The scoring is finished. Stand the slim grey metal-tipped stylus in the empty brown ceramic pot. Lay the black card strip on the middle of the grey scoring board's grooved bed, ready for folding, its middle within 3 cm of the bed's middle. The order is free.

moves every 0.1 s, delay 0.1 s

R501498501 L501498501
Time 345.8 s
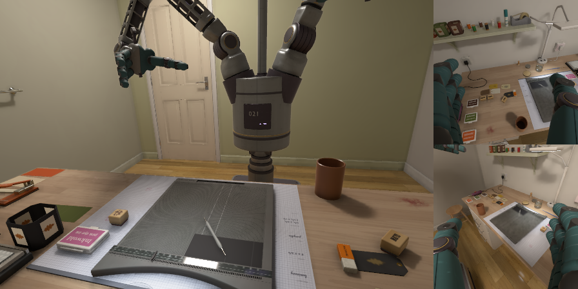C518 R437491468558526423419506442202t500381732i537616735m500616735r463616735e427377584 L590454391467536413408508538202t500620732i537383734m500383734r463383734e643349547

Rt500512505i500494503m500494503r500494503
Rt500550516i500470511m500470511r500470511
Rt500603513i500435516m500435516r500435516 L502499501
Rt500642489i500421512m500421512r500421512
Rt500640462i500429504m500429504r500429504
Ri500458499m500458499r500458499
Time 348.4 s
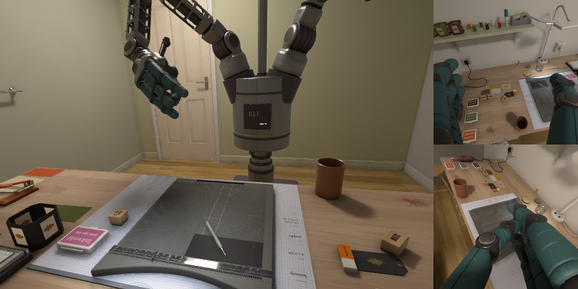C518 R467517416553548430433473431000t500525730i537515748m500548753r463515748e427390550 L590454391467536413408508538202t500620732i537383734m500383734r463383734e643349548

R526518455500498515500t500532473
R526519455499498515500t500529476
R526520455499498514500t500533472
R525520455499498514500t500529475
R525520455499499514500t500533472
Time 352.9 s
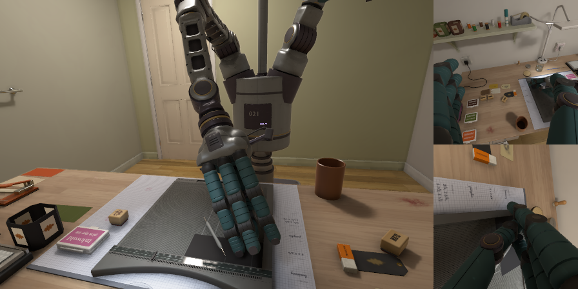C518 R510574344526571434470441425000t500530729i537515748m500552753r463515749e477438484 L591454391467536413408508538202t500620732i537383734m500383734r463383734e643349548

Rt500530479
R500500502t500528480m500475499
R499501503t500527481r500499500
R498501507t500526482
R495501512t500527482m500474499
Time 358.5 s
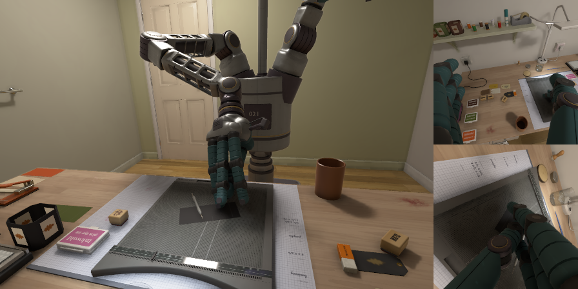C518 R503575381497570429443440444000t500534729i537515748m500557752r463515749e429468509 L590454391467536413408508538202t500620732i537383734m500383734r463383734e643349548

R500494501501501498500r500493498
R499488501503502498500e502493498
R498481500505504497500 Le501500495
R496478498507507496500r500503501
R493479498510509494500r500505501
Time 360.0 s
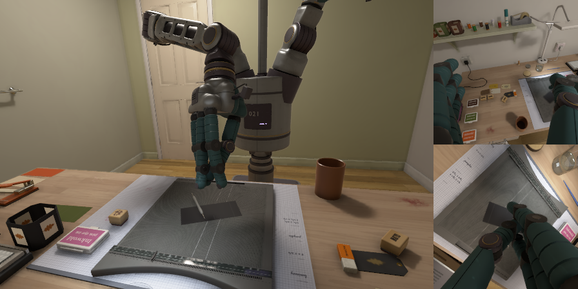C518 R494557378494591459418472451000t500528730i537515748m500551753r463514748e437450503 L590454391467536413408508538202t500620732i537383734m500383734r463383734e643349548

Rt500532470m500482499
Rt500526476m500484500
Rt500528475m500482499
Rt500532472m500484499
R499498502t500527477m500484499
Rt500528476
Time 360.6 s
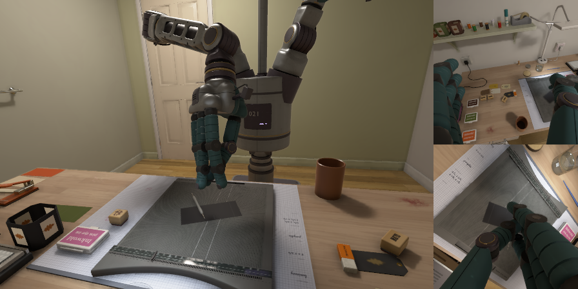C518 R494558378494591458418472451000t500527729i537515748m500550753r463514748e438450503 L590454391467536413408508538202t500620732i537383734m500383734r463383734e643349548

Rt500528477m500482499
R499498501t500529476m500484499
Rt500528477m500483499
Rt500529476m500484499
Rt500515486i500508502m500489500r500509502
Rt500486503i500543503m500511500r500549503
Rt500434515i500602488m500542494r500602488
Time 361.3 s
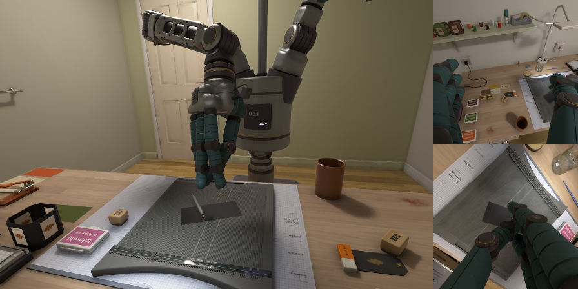C518 R493557378494591458418472451000t500525728i537520750m500548753r463519750e437450503 L590454391467536413408508538202t500620732i537383734m500383734r463383734e643349548

Rt500380511i500626465m500562487r500625465
Rt500374500i500605456m500557485r500602456
Rt500413491m500539487
Rt500448486m500528489
Rt500476492i500507494m500522491r500508493
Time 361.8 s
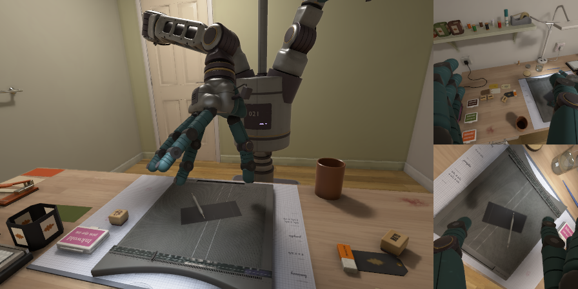C518 R494557378494591458418472451183t500394737i537660710m500606743r463659711e437450503 L590454391467536413408508538202t500620732i537383734m500383734r463383734e643349548

Rt500489496
Rt500497499m500510495
Rt500513500m500494499
R498499501t500514500m500486499
R497500500501501499500t500512499m500486498
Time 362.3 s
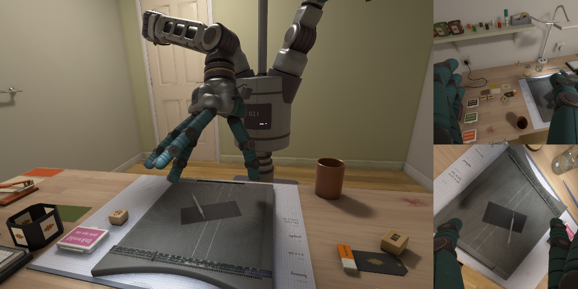C518 R493558378494591458418472451201t500386732i537664707m500616738r463664707e437450503 L590454391467536413408508538202t500620732i537383734m500383734r463383734e643349548

R496501500t500508499
R496501499501502499500t500507500m500495499
R495501500501502499500t500507501m500490499
R495501500502502499500t500506500m500490499
R494501500502502499500t500507500m500490499
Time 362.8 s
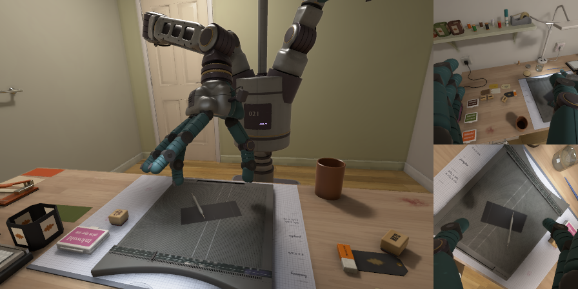C518 R492559377494592461416474452171t500399732i537664707m500598735r463664707e438451502 L590454391467536413408508538202t500620732i537383734m500383734r463383734e643349548

R494502499502502499500t500507500m500489500
R494503499502502499500t500506500m500488500
R494503499502503499500t500507500m500487500
R493502499503503499500t500507500m500488500
R494503499503503499500t500508500m500488500e505510496
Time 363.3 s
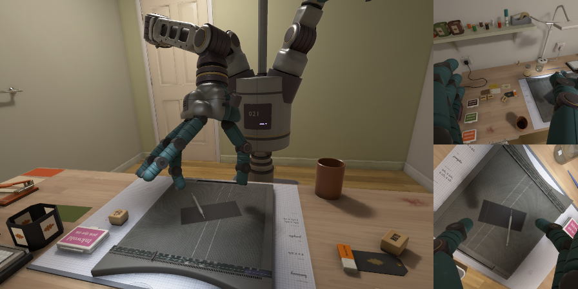C518 R489561376494594465413478455144t500409732i537664707m500581734r463664707e439453501 L590454391467536413408508538202t500620732i537383734m500383734r463383734e643349548

R493503499503503498500t500508500m500488500
R493504499503504498500t500509500m500488500
R492504499503504498500t500509500m500488500
R493505499504504499500t500510500m500488500
R492504498504504499500t500510500m500488500
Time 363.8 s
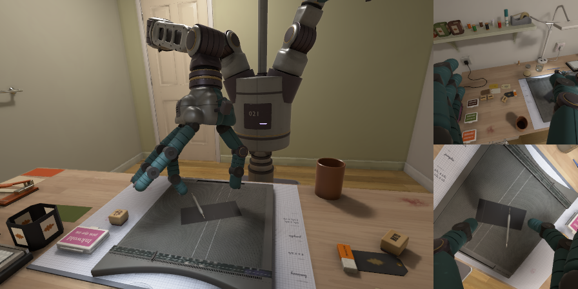C518 R485564376496596472410484459114t500420732i537664707m500563734r463664707e441457499 L590454391467536413408508538202t500620732i537383734m500383734r463383734e643349548

R494504498504504498500t500510500m500488500
R493505499503504498500t500509500m500488493
R493506499503504498500t500511500m500488486
R493505499502503499500t500512500m500489480
R495505500503503499500t500512500m500491483
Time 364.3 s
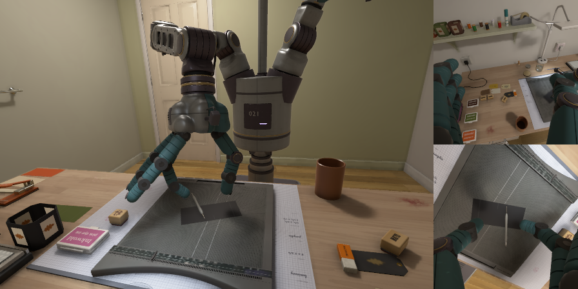C518 R482567374498598479407490464080t500434732i537664707m500542724r463664707e446460496 L590454391467536413408508538202t500620732i537383734m500383734r463383734e643349548

R496505500502503499500t500512500m500497490
R495505499502503499500t500512493m500497496
R494505499502502499500t500512487m500499499
R496506500502502499500t500511482
R497506500t500512484m500499500
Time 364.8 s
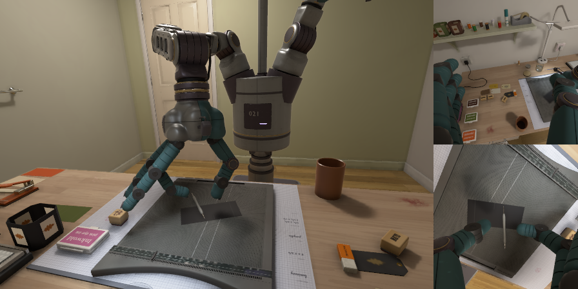C518 R480571374499599484405494468054t500454724i537664707m500535711r463664707e450464494 L590454391467536413408508538202t500620732i537383734m500383734r463383734e643349548

R498505500500501500500t500510497i500498502m500491496r500496504
R498504500500501500500t500498500i500501499m500499500r500501500
R498504501t500499496i500501499m500502501
R499503501t500499493
R500501501t500502498i500499500m500497499r500499501
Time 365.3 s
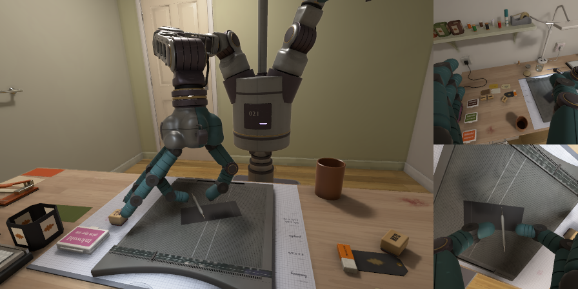C518 R479574373500599485405495470043t500462711i537664707m500534710r463664707e452466492 L590454391467536413408508538202t500620732i537383734m500383734r463383734e643349548

Rt500505502i500495504m500487495r500494505
R500499502t500500499i500501499m500501500r500500499
Rt500499498r500502498
hold
Rt500502499m500499501
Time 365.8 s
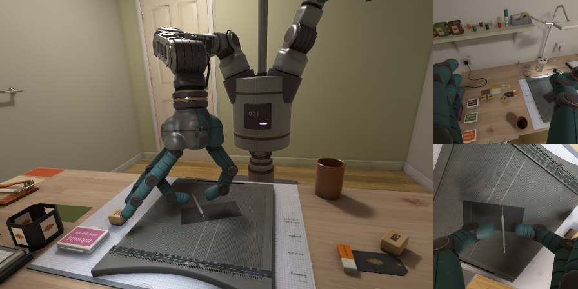C518 R479575373499599485405495470041t500463708i537664707m500533710r463664707e452467493 L590454391467536413408508538202t500620732i537383734m500383734r463383734e643349548

R500499501t500508500m500491501
R501501501501499500500t500502500m500499500r500499501
R502503501501498500500t500503500i500496503m500498499r500496504
R502504501500498500500t500502500i500500499m500496500r500499500
R500504501t500503500i500501499m500495500
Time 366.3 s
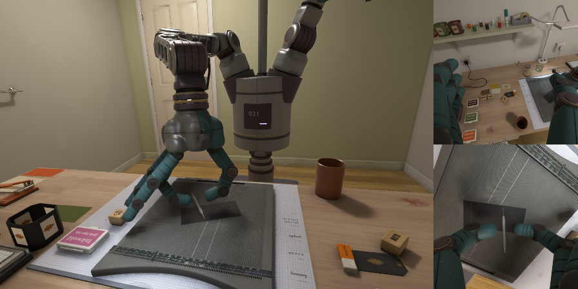C518 R480576373500599486405495468034t500467708i537662708m500530710r463663708e453467492 L590454391467536413408508538202t500620732i537383734m500383734r463383734e643349548

R500503502500499500500t500504500m500496500r500501499
R500503502500499500500t500504500m500496500
R500503501t500504500m500497500
R500504501t500504500
R500504501t500501499i500498502m500498499r500502498
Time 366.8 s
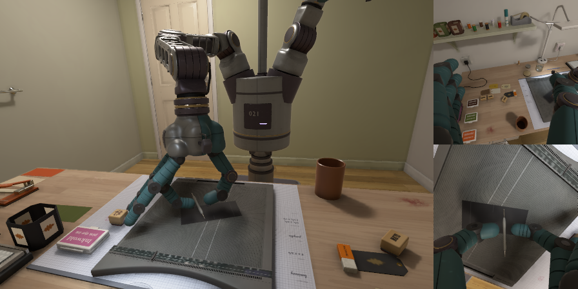C518 R480579373500599486406495467023t500472708i537664706m500523710r463661709e453469492 L590454391467536413408508538202t500620732i537383734m500383734r463383734e643349548

R500504502i500500501m500500501r500503497
R500504502t500500499m500499499r500502498
R500504502t500502499i500495504m500496499r500500499
R500504501t500501500i500499500m500501500r500505495
R499503501i500503497m500501501
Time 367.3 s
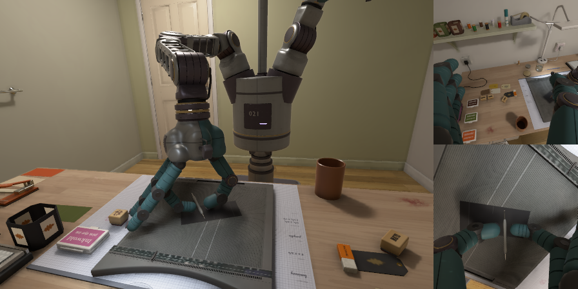C518 R480582373500599486406495467019t500474707i537659711m500521710r463658712e454471492 L590454391467536413408508538202t500620732i537383734m500383734r463383734e643349548

R499503501i500504496r500506494
R499503501r500506494
R500498501i500504496r500506494
Rt500500502i500504496r500506494
R499498501i500504497
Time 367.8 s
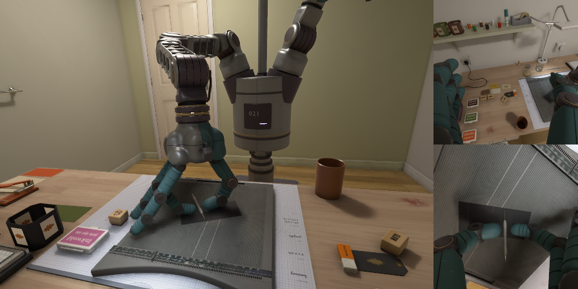C518 R480583373500599486406495467020t500474707i537655714m500522711r463658712e454472491 L591454391467536413408508538202t500620732i537383734m500383734r463383734e643349548

Rr500506494
Rr500507494
Ri500506494r500507494
Ri500506494
Ri500506494r500503497
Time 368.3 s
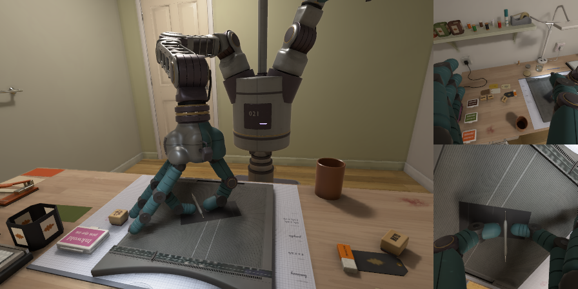C518 R480583373500599486406495467019t500475708i537657713m500522711r463662708e454471492 L590454391467536413408508538202t500620732i537383734m500383734r463383734e643349548

R499500501t500501500m500498500
Rt500505500m500495500
Rm500495500
Rm500495500
Rt500503501m500495500
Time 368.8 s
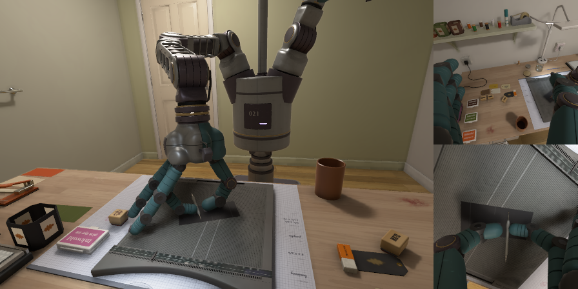C518 R480583373500599486406495467011t500479707i537657713m500518711r463664707e454471491 L591454391467536413408508538202t500620732i537383734m500383734r463383734e643349548

Rt500503501m500495500
Rm500495500
Rt500504500m500495500
Rt500504500m500495500
Rm500495500
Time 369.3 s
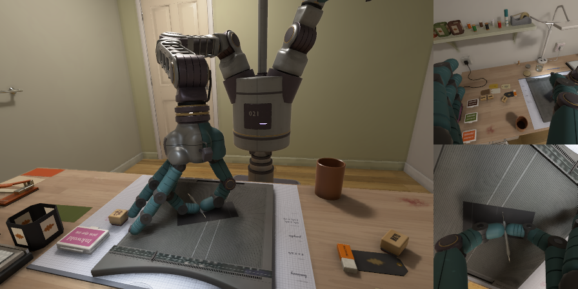C518 R480583373500599486406495467000t500483708i537657713m500511711r463664707e454471491 L591454391467536413408508538202t500620732i537383734m500383734r463383734e643349548

Rt500501499i500506494m500497498r500499501
Rt500503499i500502498m500494497r500492507
Rt500503498i500498502r500490508
R500497501i500495504m500494497r500490508
R500493501i500494505r500490508
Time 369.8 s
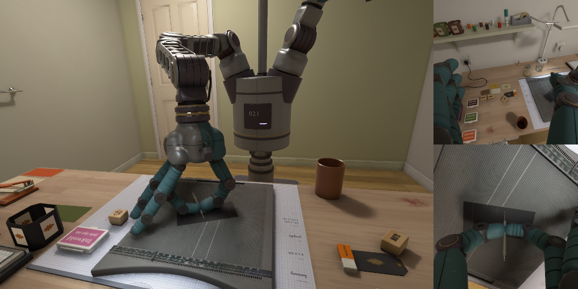C518 R480583373500599486406495467000t500484708i537653716m500510711r463656713e454471491 L591454391467536413408508538202t500620732i537383734m500383734r463383734e643349548

R500487501i500493505r500490507
R499482501i500494504m500494497r500489507
R499485502r500489507
Ri500495503r500489507
Ri500494504r500489506
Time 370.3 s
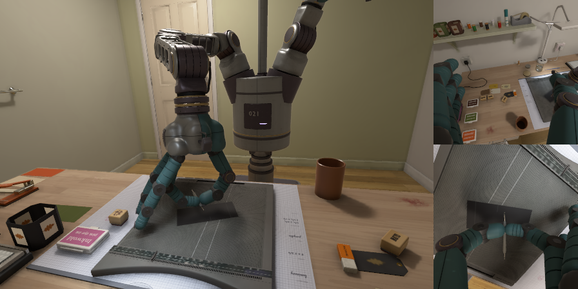C518 R480578373500599485406495467000t500484708i537644723m500510711r463641724e453468492 L591454391467536413408508538202t500620732i537383734m500383734r463383734e643349548

Ri500494504r500490505
R500498501
R501495501i500498501r500493503
R503490502499499500500
R507482503498499499500
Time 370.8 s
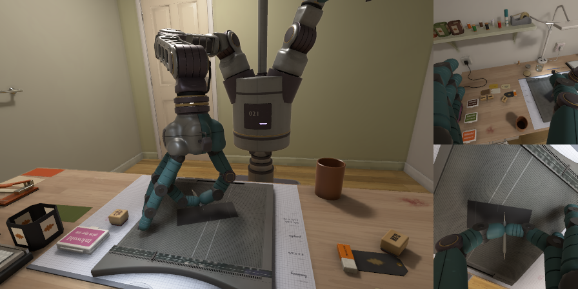C518 R480578373500599486406495467000t500484708i537637727m500510711r463627731e453468492 L590454391467536413408508538202t500620732i537383734m500383734r463383734e643349548

R512474504496498497500i500499500r500498501
R519467504495496496500i500498501
R527462506492494494500i500497501
R535460507490493491500i500496502
R539461509488492489500
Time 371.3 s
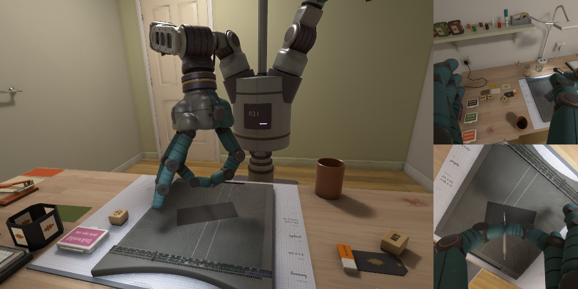C518 R490564375506597476408496461000t500484708i537634728m500510711r463625732e445461497 L590454391467536413408508538202t500620732i537383734m500383734r463383734e643349548

R541464508487491488500i500495502e471503524
R542468508487490488500e473512524
R542472508486490487500e475517523
R542476508486490487500i500496502e478521522
R541479508486490487500
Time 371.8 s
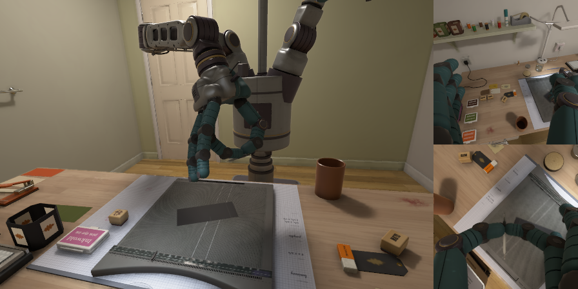C518 R511548379528586458415502447000t500484708i537628731m500510711r463624732e430459509 L590454391467536413408508538202t500620732i537383734m500383734r463383734e643349547

R542480508486490487500
R542481507485490487500
R543484508485490487500
R545486508485490487500e495547513
R548487508485490487500e500551510
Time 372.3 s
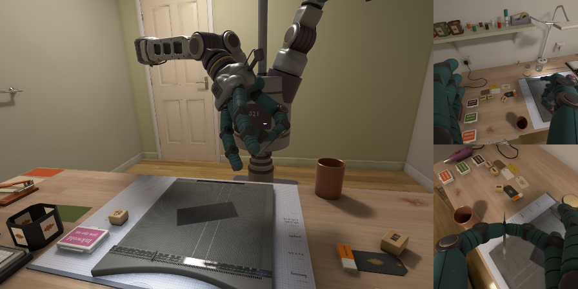C518 R534539383552566446426503433000t500484708i537625732m500510711r463624732e422470517 L590454391467536413408508538202t500620732i537383734m500383734r463383734e643349548

R551489508486490487500e506552506
R555490507486491488500e511552503
R556492508487492489500
R557496508489493490500
R552498507491495492500e521535492
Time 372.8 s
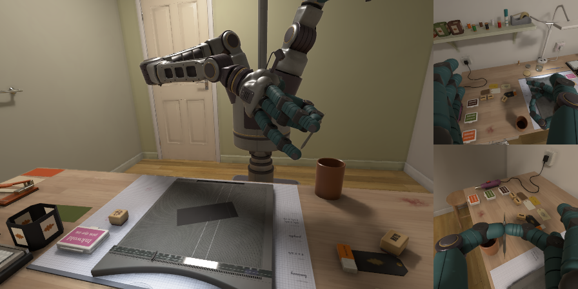C518 R561533387571542444438500422000t500484708i537625732m500510711r463624732e425492519 L590454391467536413408508538202t500620732i537383734m500383734r463383734e643349548

R546500507494496495500e521528490
R536501506496498496500
R527501505
R518501504
hold
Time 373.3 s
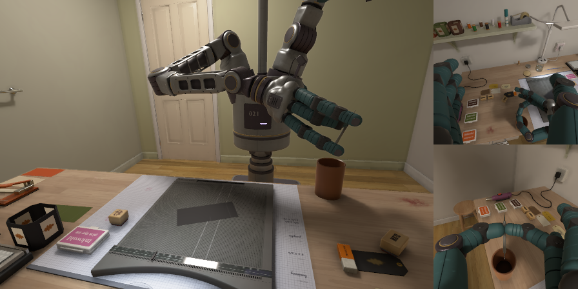C518 R580534390576533444442498419000t500484708i537625732m500510711r463624732e433503516 L591454391467536413408508538202t500620732i537383734m500383734r463383734e643349548

hold
R499498502
hold
hold
R499502502
R497506502499500500500
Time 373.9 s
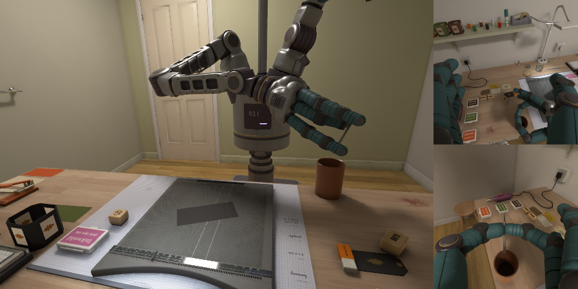C518 R581534390576533444442498419000t500484708i537625732m500510711r463624732e434504515 L591454391467536413408508538202t500620732i537383734m500383734r463383734e643349548

R495513503499500499500e499507505
R494518504498499498500e499512508
R494524504498499497500
R493528504498500497500
R494530504499500497500
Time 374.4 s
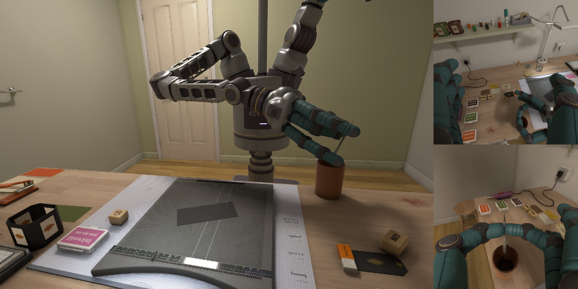C518 R579542391578530444442498418000t500484708i537625732m500510711r463624732e434508518 L590454391467536413408508538202t500620732i537383734m500383734r463383734e643349548

R495528504e506525511
R496524504e507523510
R497519504e506519508
R498514502500501501500e505513505
R499509502i500499500m500495497e504509503
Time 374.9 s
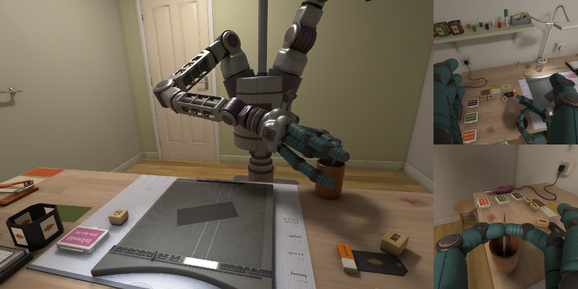C518 R577556392579527444442498418000t500484708i537625732m500510711r463624732e436519523 L590454391467536413408508538202t500620732i537383734m500383734r463383734e643349548

R498503501t500501499m500498499e501501500
Rt500499500i500501500m500501500e499494497
Ri500501500e499494496
Rt500498500m500502500e500497497
Rt500495500i500511494m500507500r500511494e501500498
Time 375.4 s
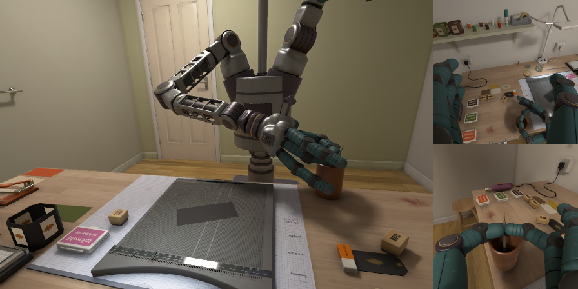C518 R577559392578527444442498419000t500483708i537625732m500510711r463624732e436520524 L590454391467536413408508538202t500620732i537383734m500383734r463383734e643349547

Rt500490500i500522488m500512500r500525486
Rt500486501i500522487m500516500r500527485
Rt500490500i500521486r500525483
Rt500495500i500516488r500516488
Ri500514489m500502500r500510491
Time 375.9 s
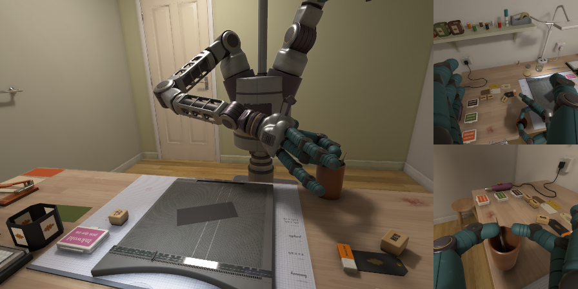C518 R577559392578528444442498419027t500471708i537649719m500526711r463653716e436519523 L591454391467536413408508538202t500620732i537383734m500383734r463383734e643349548

Ri500509492r500506495
hold
Rr500505495
Rr500502498
Rr500502498
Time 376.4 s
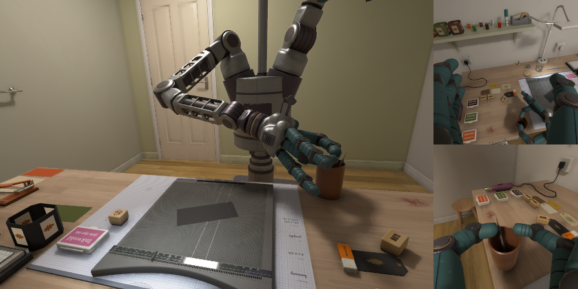C518 R577559392578528444442498419030t500469708i537663707m500528711r463663708e436519523 L591454391467536413408508538202t500620732i537383734m500383734r463383734e643349548

Rr500504496
hold
R499496502t500498500m500503500r500504496e500501501
R497492504e497497501
R493486507t500496500m500504500e492491502
R489479510t500494500m500506500e486486505
R484473513t500496500m500503500e481482509
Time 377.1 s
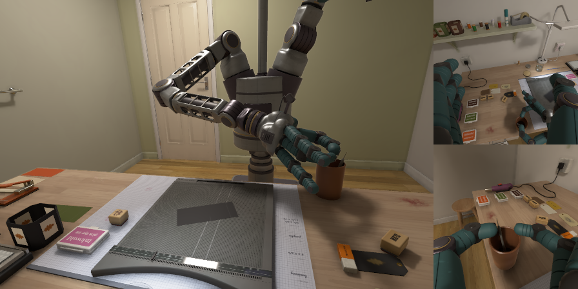C518 R576557393578527443442498419035t500467708i537664707m500531711r463661710e434516523 L591454391467536413408508538202t500620732i537383734m500383734r463383734e643349547

R480468518t500493503m500507504e478481514
R475466521t500492511m500507512e475481519
R473466524t500485523m500510520e476486524
R473469523t500483520m500512516e478493527
R477473521t500482512m500519511e484500526
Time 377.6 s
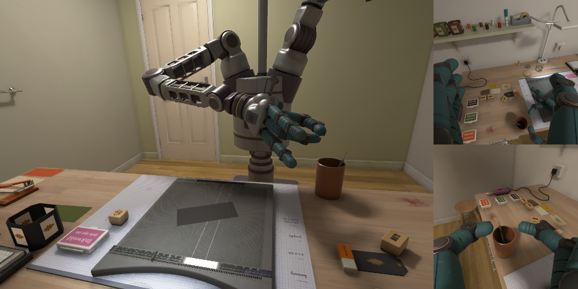C518 R564543401577528443441498419058t500456719i537664707m500542724r463661710e421503530 L591454391467536413408508538202t500620732i537383734m500383734r463383734e643349548

R481480518t500483504m500521505e489506523
R487486514t500483500m500521502e493509519
R491491509t500483499m500519500e497510513
R497495505t500481499m500518500e501511506
Rt500480500m500519500e502510503
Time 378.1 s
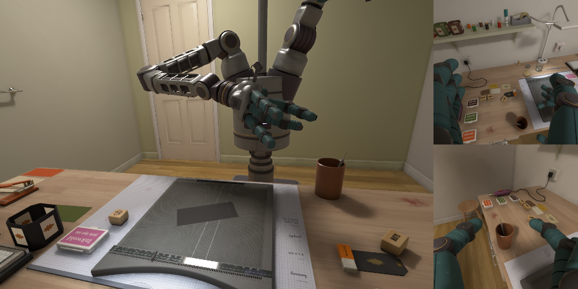C518 R554534408577528443441498419115t500428732i537664707m500571735r463661710e413499539 L590454391467536413408508538202t500620732i537383734m500383734r463383734e643349547

Rt500480500m500518500
Rt500481500m500518500
Rt500483500m500518500
Rt500480500m500518500
Rt500481500m500517500
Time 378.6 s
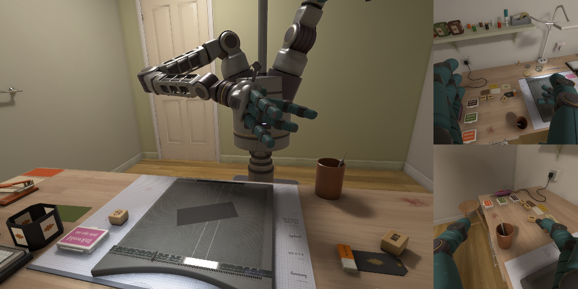C518 R554534408578528444442498419172t500400732i537664707m500600735r463661710e413501540 L590454391467536413408508538202t500620732i537383734m500383734r463383734e643349547

R501498501t500488500
Rm500504500
Rt500497499
hold
hold
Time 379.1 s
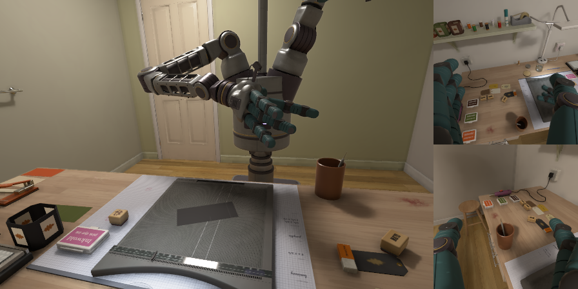C518 R555534408578527444442498419202t500382732i537664707m500617735r463661710e413501540 L590454391467536413408508538202t500620732i537383734m500383734r463383734e643349548

hold
hold
hold
hold
hold
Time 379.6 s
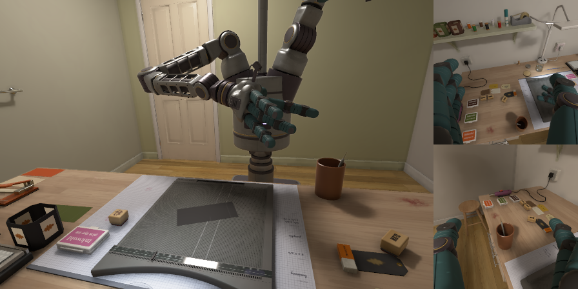C518 R555534408578527444442498419202t500380731i537664707m500616735r463661710e413501540 L590454391467536413408508538202t500620732i537383734m500383734r463383734e643349548

hold
hold
hold
hold
hold
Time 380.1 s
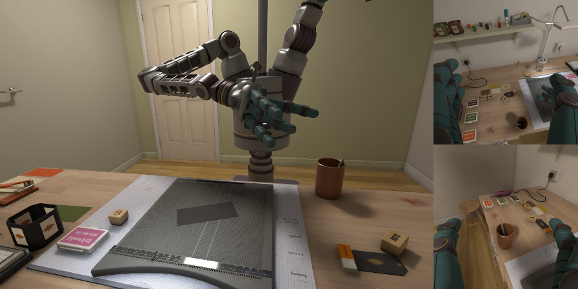C518 R555534408578527444442498419202t500380731i537664707m500616735r463661710e413501540 L590454391467536413408508538202t500620732i537383734m500383734r463383734e643349548

done
